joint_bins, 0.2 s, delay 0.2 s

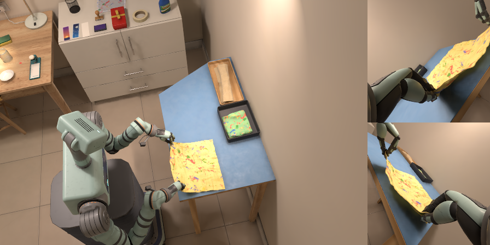R joints 16 12 -18 139 45 -104 44, 416 -87 67, 24 18 -95, 87 39 30, 0, tips 12 35 105, 18 44 106, 4 43 106. L joints 9 6 -5 144 43 -107 39, 416 171 68, 28 -12 -95, -94 18 -30, 0, tips 12 -33 105, 18 -42 105, 3 -39 106. Torso joints 223. Base. Camera 462 -683 1616, 2 53 -85, 98 -18 -9

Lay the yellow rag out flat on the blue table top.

152 131 135 124 181 73 180 1 128 128 128 128 128 128 128 128 128 157 125 136 122 192 47 195 0 128 128 128 128 128 128 128 128 128 128 128 128 128
